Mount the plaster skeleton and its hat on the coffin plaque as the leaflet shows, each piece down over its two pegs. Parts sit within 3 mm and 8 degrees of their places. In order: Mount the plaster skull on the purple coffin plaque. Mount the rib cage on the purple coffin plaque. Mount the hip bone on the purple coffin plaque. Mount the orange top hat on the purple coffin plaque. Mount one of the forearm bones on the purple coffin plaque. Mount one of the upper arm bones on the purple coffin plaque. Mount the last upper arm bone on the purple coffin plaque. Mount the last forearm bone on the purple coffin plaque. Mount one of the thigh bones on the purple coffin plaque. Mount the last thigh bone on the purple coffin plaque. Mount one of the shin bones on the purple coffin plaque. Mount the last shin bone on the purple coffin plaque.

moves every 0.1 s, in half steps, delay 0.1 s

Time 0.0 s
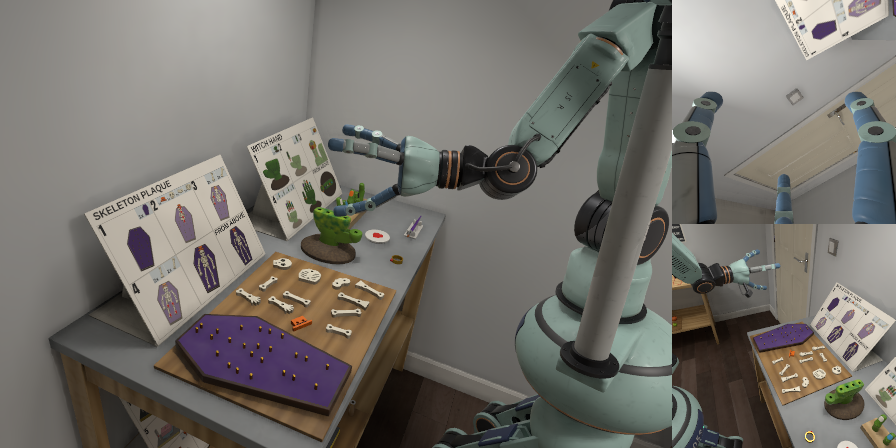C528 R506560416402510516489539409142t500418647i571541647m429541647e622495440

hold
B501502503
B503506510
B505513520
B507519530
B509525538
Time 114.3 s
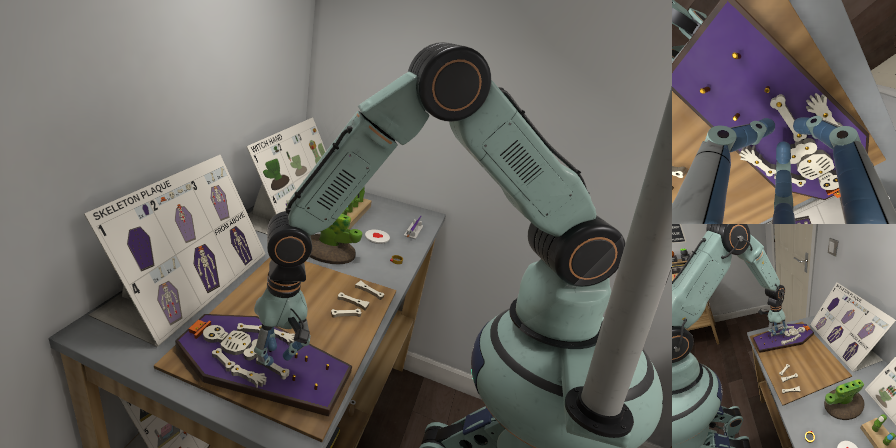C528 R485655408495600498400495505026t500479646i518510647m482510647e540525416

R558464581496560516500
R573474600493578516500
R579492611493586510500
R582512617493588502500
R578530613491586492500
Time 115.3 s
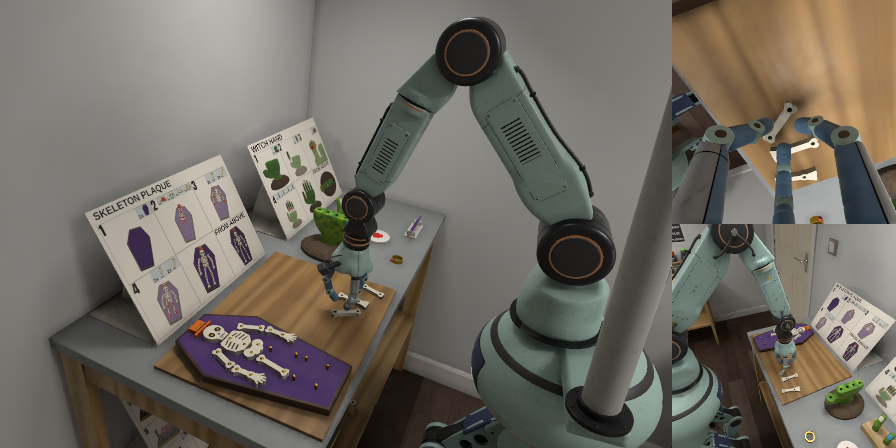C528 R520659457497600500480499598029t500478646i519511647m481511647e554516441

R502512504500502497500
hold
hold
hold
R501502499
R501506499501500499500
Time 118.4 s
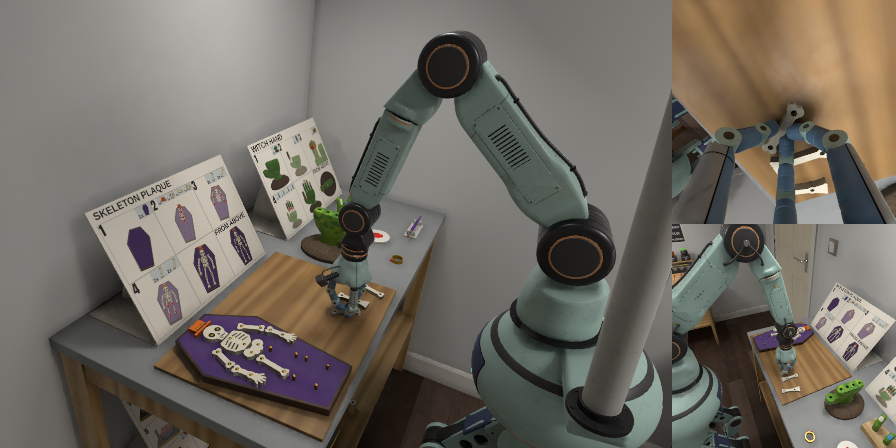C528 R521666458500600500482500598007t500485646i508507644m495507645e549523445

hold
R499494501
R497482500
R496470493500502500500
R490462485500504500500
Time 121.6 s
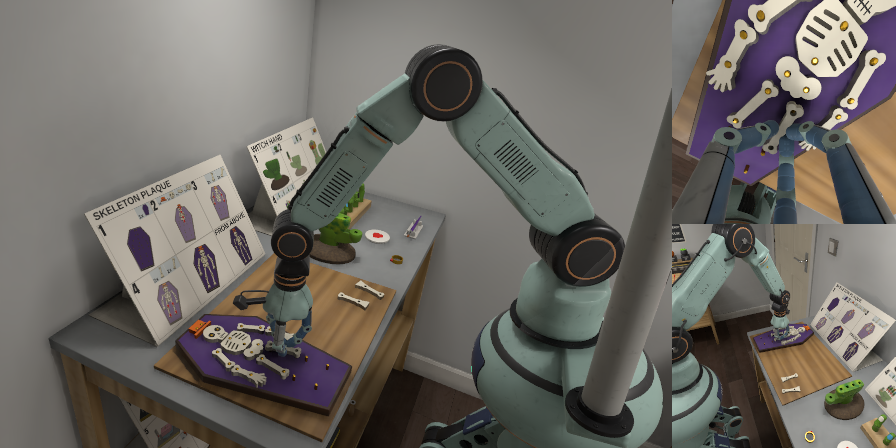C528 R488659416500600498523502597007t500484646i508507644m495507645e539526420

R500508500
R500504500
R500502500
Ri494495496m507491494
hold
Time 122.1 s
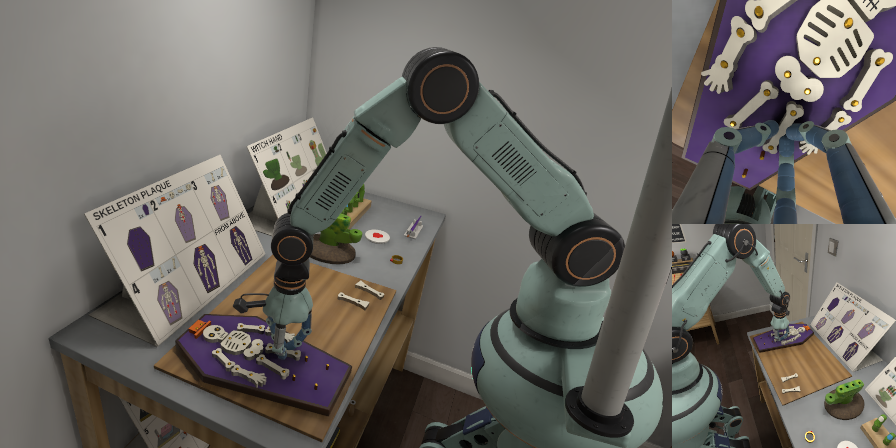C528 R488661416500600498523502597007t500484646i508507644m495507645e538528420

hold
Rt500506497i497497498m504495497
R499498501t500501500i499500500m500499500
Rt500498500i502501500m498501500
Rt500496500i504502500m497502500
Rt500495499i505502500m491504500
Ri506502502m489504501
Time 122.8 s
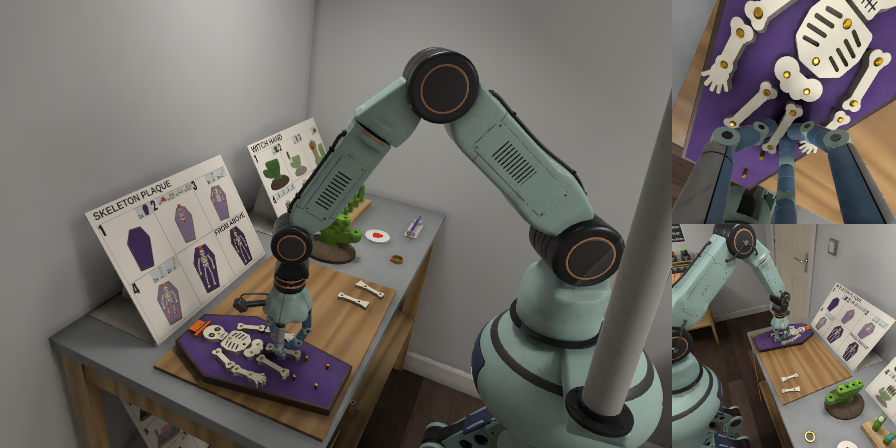C528 R488661416500600498523502597011t500481647i510508644m493508645e538527420

Rt500499500i505502502m491502501
Rt500501500i504501502
hold
R500492500
R501484501i501500500
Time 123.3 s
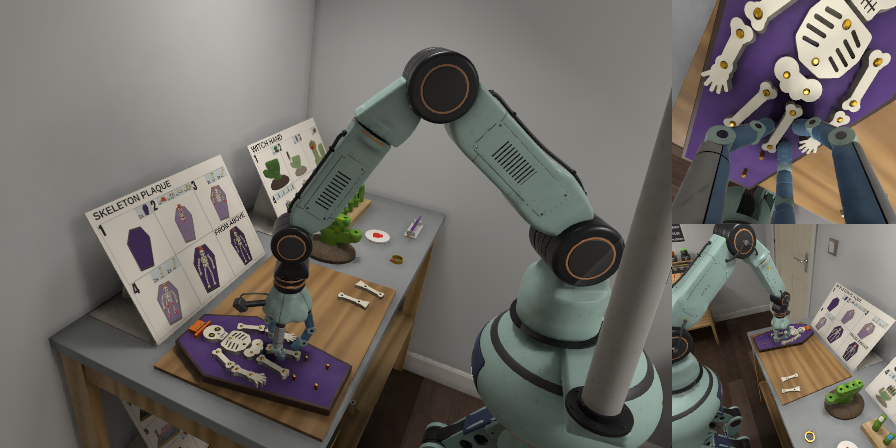C528 R488661416500600498523502597024t500479646i516510646m483511646e538527420

R506472506500500503500
R512464514502502507500t500498500i503501500m498501500
R523460533502504510500
R540460557502506513500i502501500
R554464577503508514500
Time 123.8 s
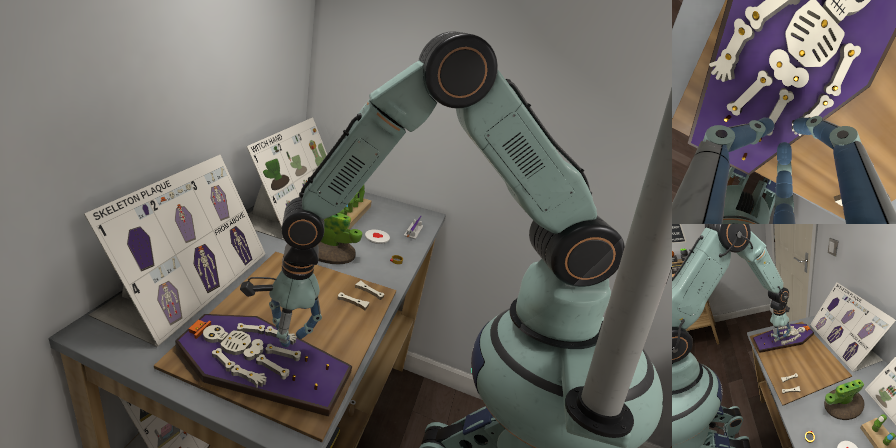C528 R491653420495600499524503597028t500478646i519511646m481511646e545520422

R564474589503510511500
R567488595503512506500
R566502596504512501500
R565516597504510496500
R566526596503510491500
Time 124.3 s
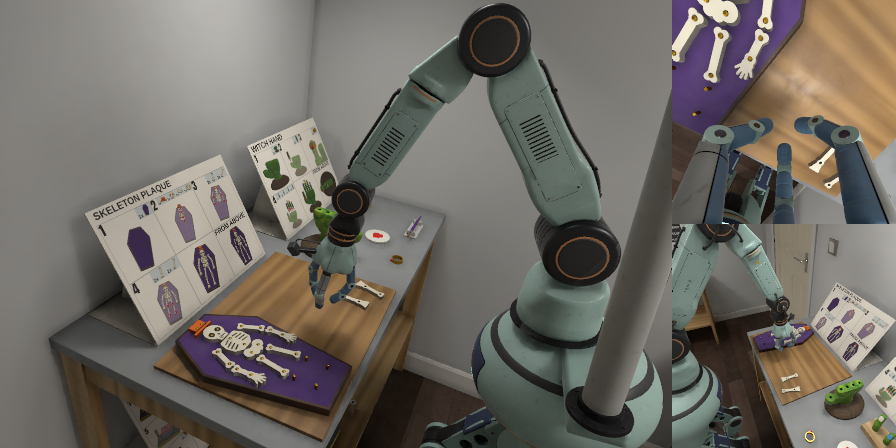C528 R508647444486599502533503594029t500477646i520511646m481512646e559510433

R563536593500510489500
R557542585498510487500
R543542565497508486500
R526538542497504486500
R513528521
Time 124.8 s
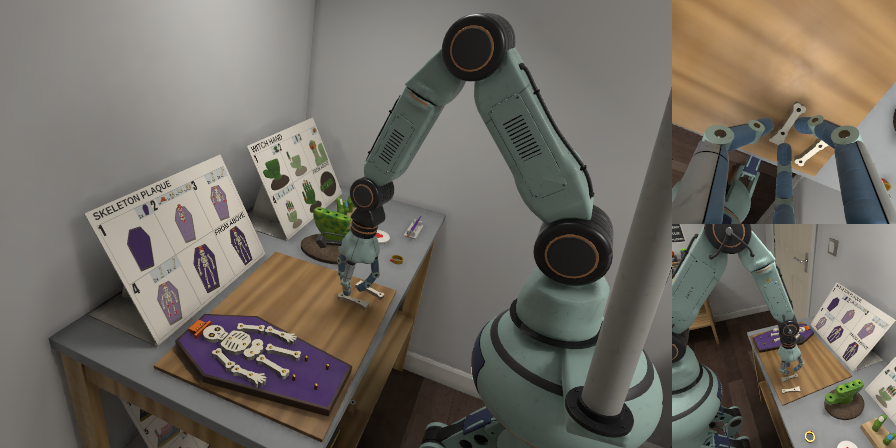C528 R524657468496600501541501591029t500477646i520511646m481512646e558516447

R504516507500502497500
R501508501
hold
hold
hold
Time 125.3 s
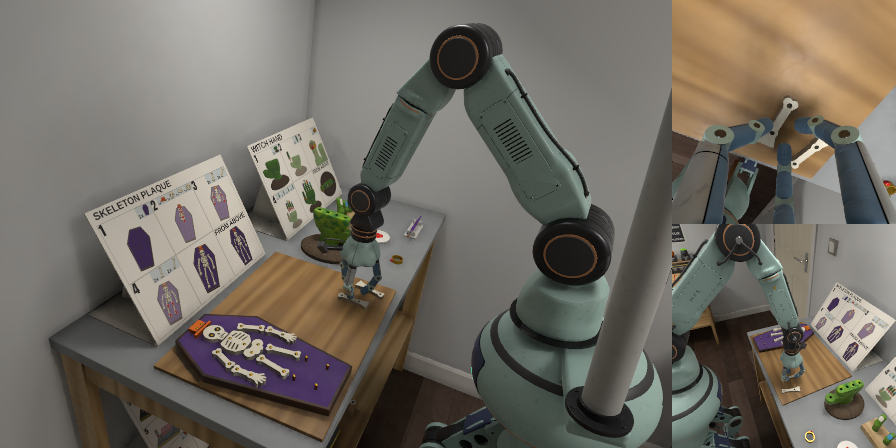C528 R526661470500600500542500591029t500477646i520511646m481512646e555519450

hold
R500504500499500499500
R500508500
R500508500
R500508500
R501508499
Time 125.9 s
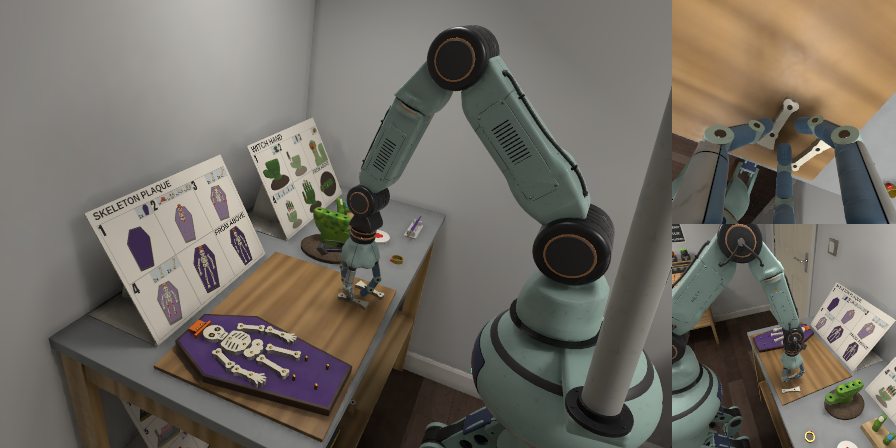C528 R526662470500600500542500591029t500477646i520511646m481512646e554520451

R500510500
R500510500
R500510500
R500510500
R500510500
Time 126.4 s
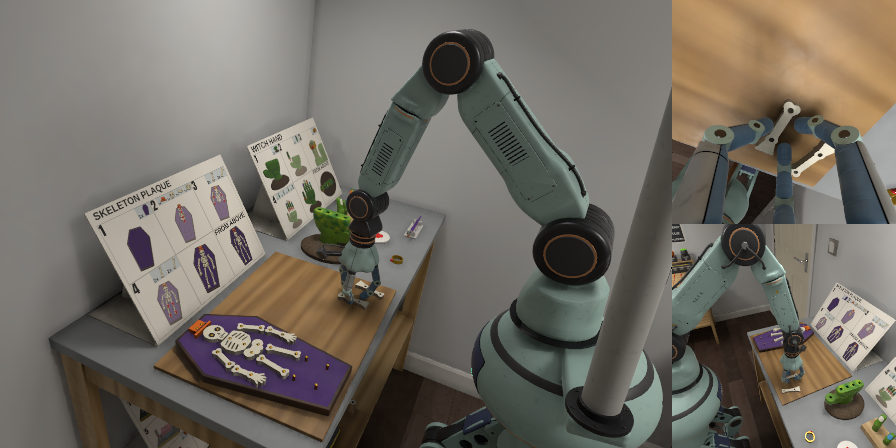C528 R526665470500600500542500591029t500477646i520511646m481512646e553522451

R500508500
R500504500
hold
Rt500504500i497498500m503498500
hold
Rt500505500i496498500m503498500
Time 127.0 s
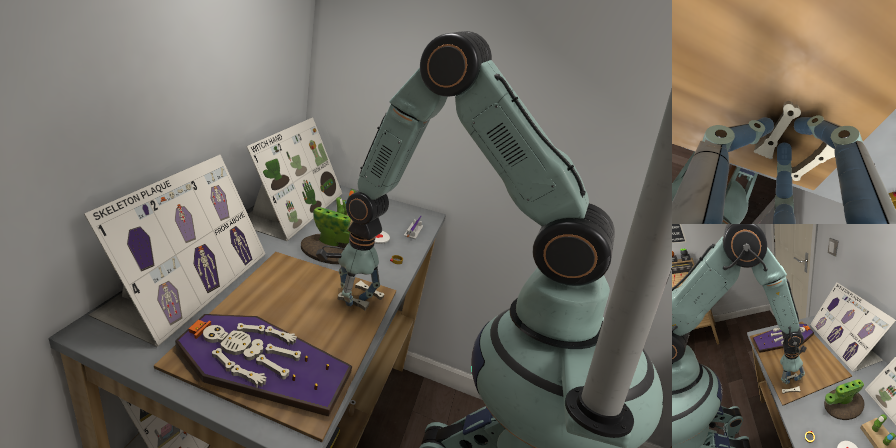C528 R526666470500600500542500591027t500479646i519511646m482511646e552523452

Rt500505500i496498500m503498500
Rt500505500i496498500m503498500
Rt500505500i496497500m503498500
Rt500499500i495497500m504497500
Rm504497500
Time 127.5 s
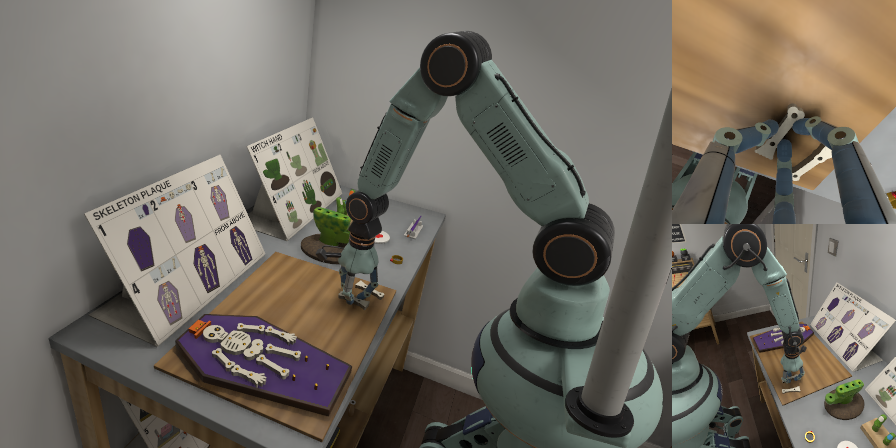C528 R525666471500600500542500591019t500484647i517510647m486509647e552523452

Ri494496499m504497500
Ri493496499m504497500
Rm505497500
Ri493496499m505497500
Ri493496499m505496500
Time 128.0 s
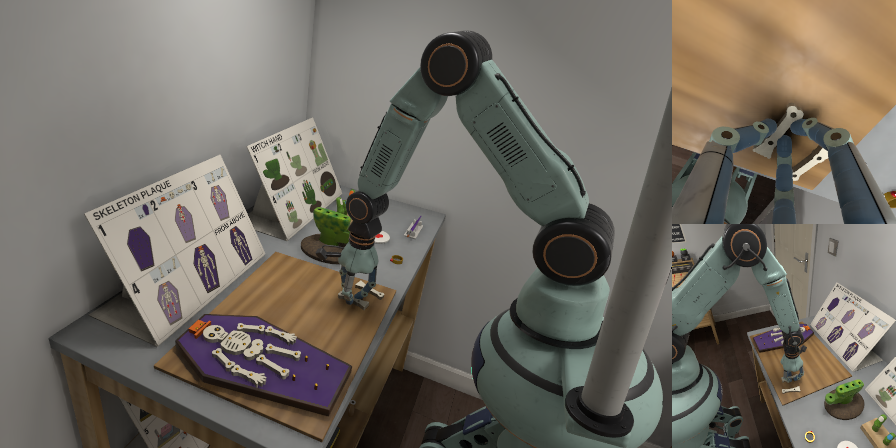C528 R525666471499600501542500591015t500481647i515509648m491506647e552523452

Ri493496499m500499499
Ri492495498
Ri493496498
Ri492495498
Rt500502499i496497498m501498499
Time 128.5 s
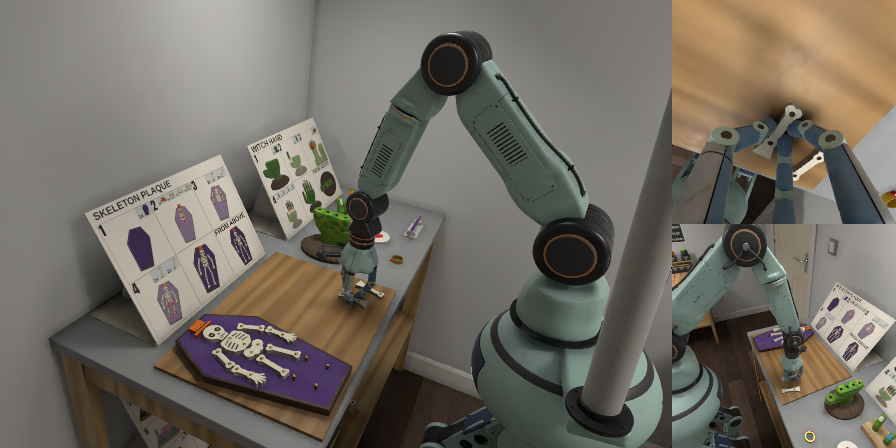C528 R525666471499600501542500591012t500481647i510506648m492506647e552523452

R504506496t500506498i492495496m506496497
Rt500510496i488493493m511493494
Rt500512495i487492492m512492493
Ri490492493
Rm510492493
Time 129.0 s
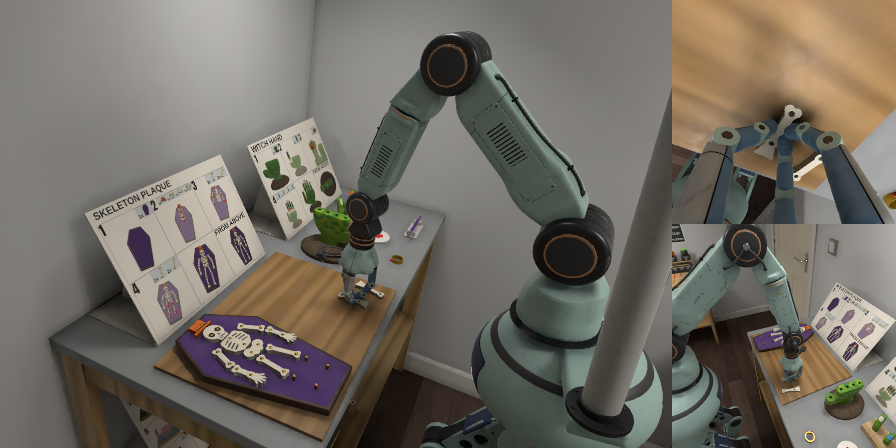C528 R525666470500600500543500591006t500483647i506505646m494505646e552523452

hold
hold
R503494500
R501482499
R498470493i489493492
R494462483
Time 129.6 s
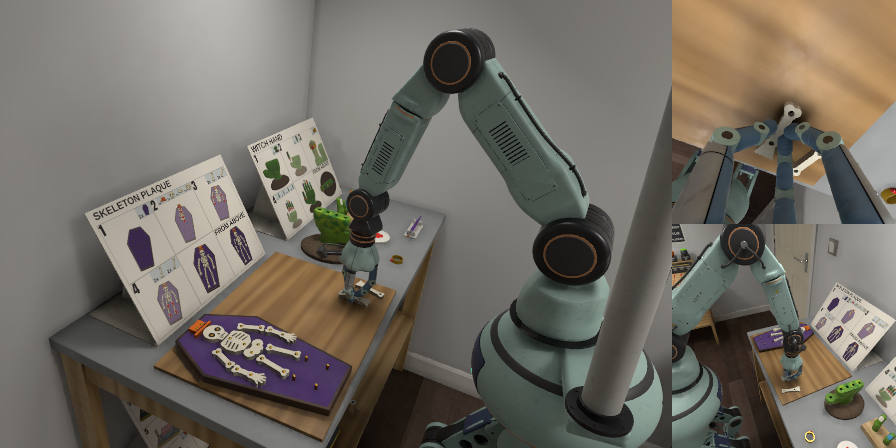C528 R526663470500600500542500591006t500482647i506505646m494505646e553522451

R486458459
R477458431500498500500
R469466405499496499500
R463474388499496499500
R462488383500496500500
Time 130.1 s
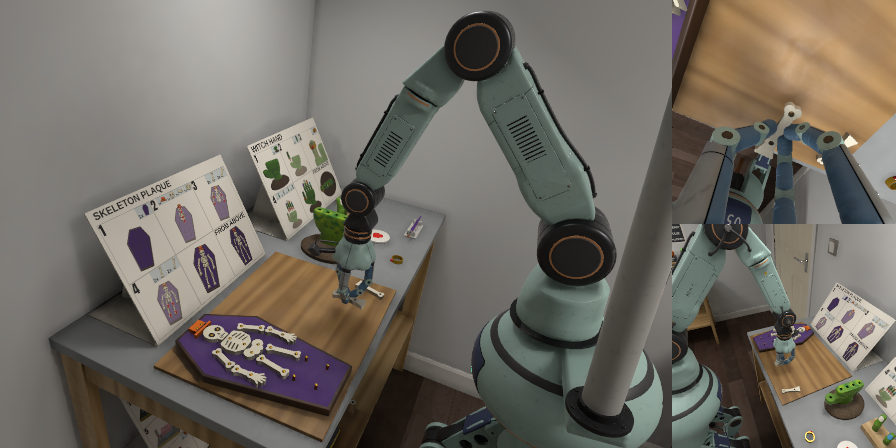C528 R520653452500600500541500591006t500482647i506505646m494504646e557514440

R460498379500496500500
R462506378499496499500
R462508383497496500500
R466510399
R475512419499498501500
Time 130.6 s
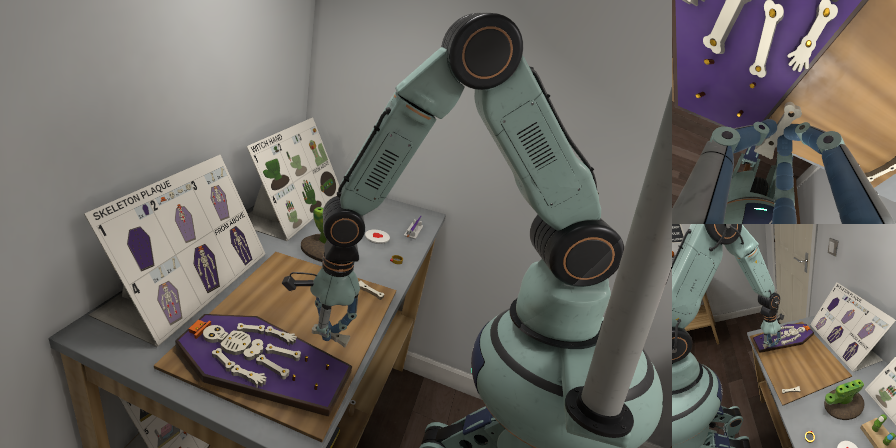C528 R510653420501600501537499593006t500482647i506505646m494504646e552514423

R485514449
R492512476
R497508492
hold
R500502500
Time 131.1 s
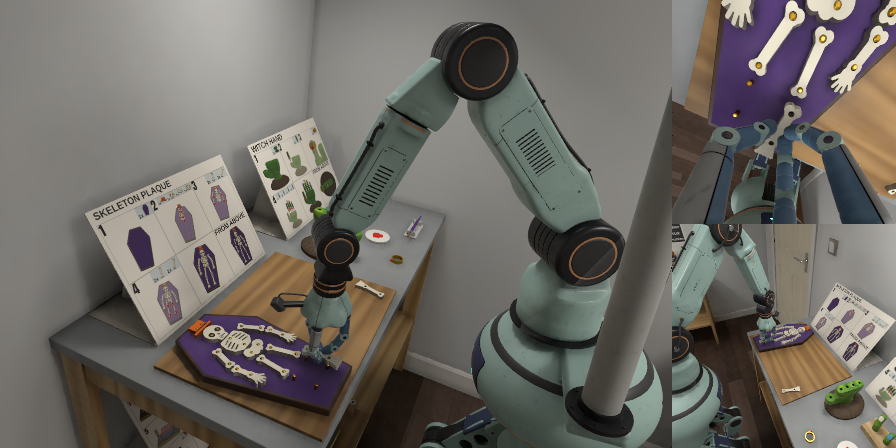C528 R507656410500600500537500593006t500482647i506505646m494504646e548517417

hold
hold
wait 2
R500502500499500499500
R499504501
R499506504496498499500
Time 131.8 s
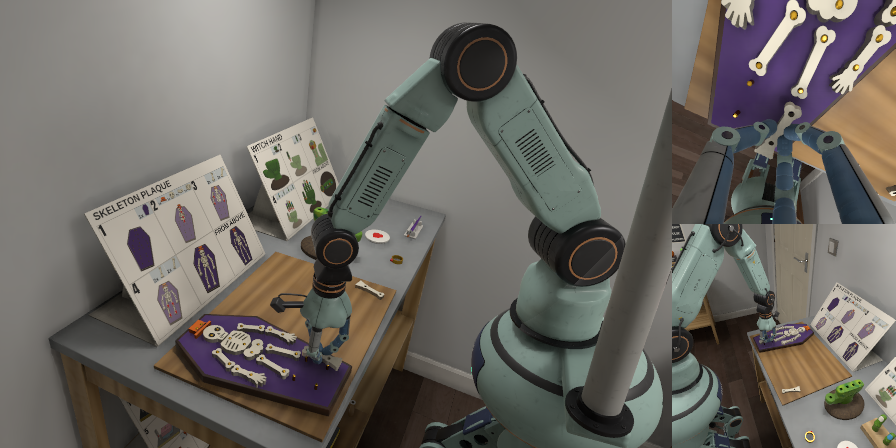C528 R506656410501600499537500593006t500482647i506505646m494504646e547518417

R500506503494498500500
R499506501
R500508500
R500508500
R500506500
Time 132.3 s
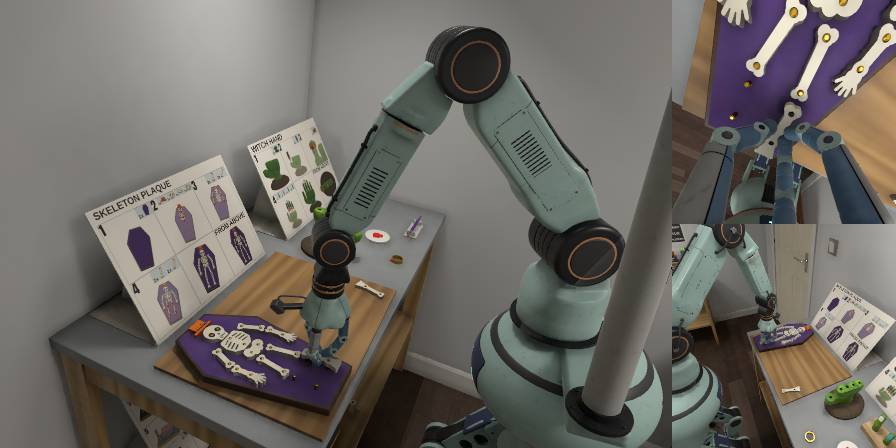C528 R506658411501600497536503593006t500482647i506505646m494504646e546519418

R500506500
R500506500
R500508500
R500510500
R500508500
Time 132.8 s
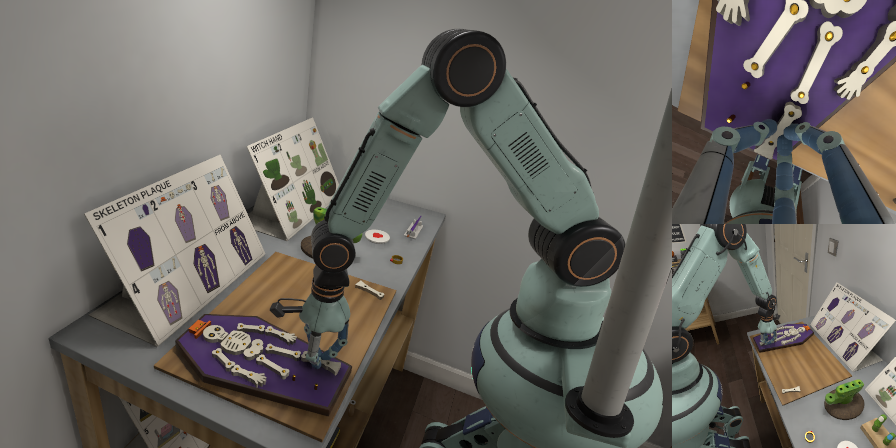C528 R506660411501600497536503593006t500482647i506505646m494504646e545520418

R500504500
R500502500
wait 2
Rt500508496i492494495m508495495
R500498500t500503499i497498499m503498499
Rt500499500i501501500m499500500
